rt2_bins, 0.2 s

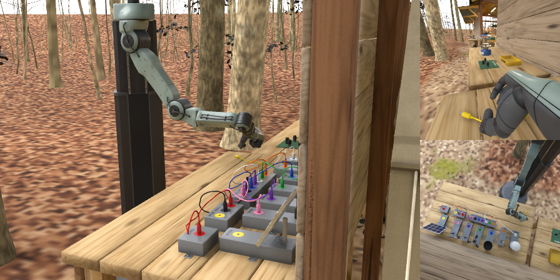R 250 527 77, -55 -18 -82, -41 91 8, 15, tips 22 32 129, 23 80 131, 8 52 90, -13 48 80. Base. Camera 2398 -20 625, -96 16 -23, 17 99 -2

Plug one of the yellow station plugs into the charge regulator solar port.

0 116 122 113 128 128 129 225 128 128 128 128 128 128 128 128 128 128 128 128 128 128 128
